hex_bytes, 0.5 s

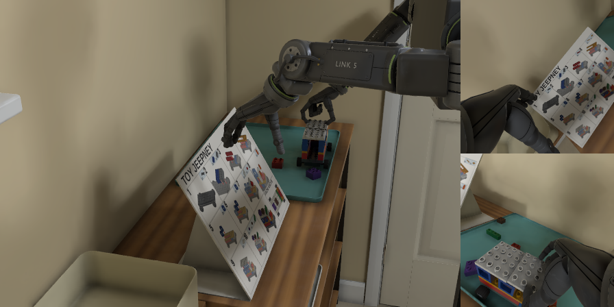R 257 676 1711, -9 92 -38, -98 -1 21, 36, tips 13 6 96, 13 72 97, 5 38 53, -8 36 47, -18 35 43. L 44 451 1037, 0 100 0, 88 0 -48, 81, tips 13 10 103, 18 -89 104, 3 -90 105, -11 -90 102, -24 -88 86. Base. Camera 1570, 0 41 91, 100 1 0

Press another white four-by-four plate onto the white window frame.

7F87F9829800800800BD8800800800800800800800800800800800800800800800800800800800800800000800800800800800800800800800800800800800800800800800800
